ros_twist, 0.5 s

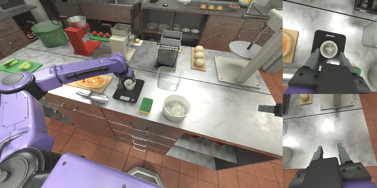R 524 -439 188, 61 5 -79, 9 -100 0, 50. L 598 248 117, 46 0 -89, 0 -100 0, 66. Camera 123 21 614, 60 18 -78, 28 -96 0

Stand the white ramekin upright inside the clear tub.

right_twist: {linear: {x: 0.000, y: 0.000, z: 0.000}, angular: {x: 0.00, y: 0.00, z: 0.00}}
right_gripper: {position: 0.050}
left_twist: {linear: {x: 0.002, y: 0.000, z: -0.005}, angular: {x: 0.00, y: 0.00, z: 0.00}}
left_gripper: {position: 0.093}
